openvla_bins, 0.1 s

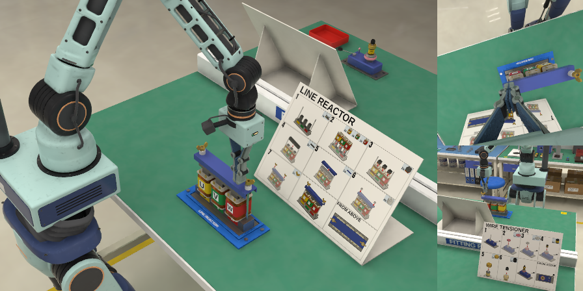R 51 72 1518, 0 80 60, -62 -48 62, 0. Base. Camera 1165, 0 -80 -61

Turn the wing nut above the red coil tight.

133 125 132 128 117 121 0 128 128 128
